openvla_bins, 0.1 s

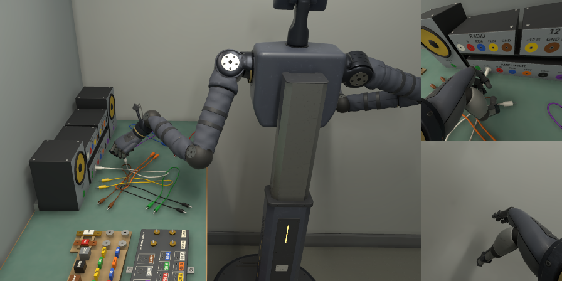R 531 -199 1894, -3 28 96, 0 -96 28, 96, tips 15 -12 123, 21 106 124, 4 106 125, -13 107 122, -28 104 102. L -371 56 1681, -24 64 74, 83 -27 50, 10, tips 18 -29 107, 18 -65 108, 7 -43 74, -10 -40 66, -21 -39 59. Base. Camera 929, 2 -88 -48

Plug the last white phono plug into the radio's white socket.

128 128 128 128 128 128 255 128 128 128 128 128 128 128 128 128 128 128 128 128 128 128 130 130 133 127 141 136 26 128 128 128 128 128 128 128 128 128 128 128 128 128 128 128 128 128 128
